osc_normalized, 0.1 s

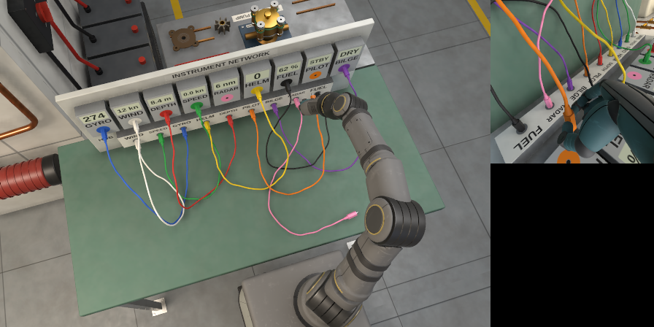R 580 -152 169, 65 -41 -63, 19 90 -39, 4, tips 14 27 91, 16 48 92, 5 38 52. Base. Camera 67 196 1181, 35 -10 -93, -29 -96 -1

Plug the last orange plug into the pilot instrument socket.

[0.015, -0.018, 0.002, -0.036, 0.046, 0.047, 1.00, 0.000, 0.000, 0.000, 0.000, 0.000, 0.000, 0.000, 0.000, 0.000, 0.000, 0.000, 0.000]
